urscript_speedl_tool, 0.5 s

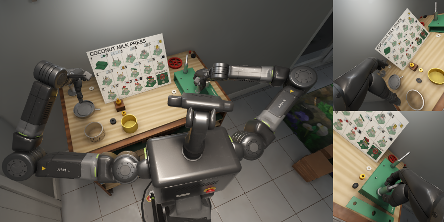R 187 830 718, 1 100 0, -41 0 91, 24, tips 14 27 125, 24 67 126, 6 67 125, -10 41 62, -22 40 55. L -339 657 545, 0 100 0, 1 0 -100, 96, tips 15 12 123, 21 -106 124, 4 -106 125, -13 -107 122, -28 -104 102. Base. Camera 977, 1 83 55, 100 -1 0

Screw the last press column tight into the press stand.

speedl(in_tool([-0.002, 0.001, 0.000, -0.01, 0.00, -1.47]), a=5) # right
rq_move(192) # right
set_thumb([0.000, 0.000, 0.000]) # right
set_index([0.000, -0.002, 0.000]) # right
set_middle([0.000, 0.000, 0.000]) # right
set_ring([0.000, 0.001, 0.007]) # right
set_little([0.002, 0.000, 0.007]) # right
speedl(in_tool([0.000, 0.000, 0.000, 0.00, 0.00, 0.00]), a=5) # left
rq_move(0) # left
set_thumb([0.000, 0.000, 0.000]) # left
set_index([0.000, 0.000, 0.000]) # left
set_middle([0.000, 0.000, 0.000]) # left
set_ring([0.000, 0.000, 0.000]) # left
set_little([0.000, 0.000, 0.000]) # left
set_base([0.000, 0.000, 0.000])
